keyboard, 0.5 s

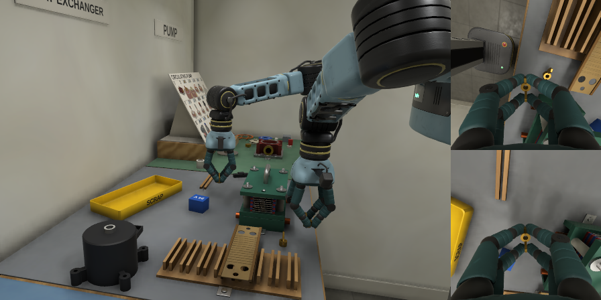R -7 308 897, 0 100 0, 100 0 1, 0, tips 19 -8 131, 19 6 131, -19 7 130, -19 -8 130. L 185 308 640, 0 100 0, -100 0 -3, 0, tips 18 6 130, 19 -9 131, -19 -7 131, -19 8 130. Base. Camera 374, 1 25 97, 100 -3 0

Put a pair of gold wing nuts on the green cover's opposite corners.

R> d31 r78 s6 q33 L> a14 r78 w27 q32
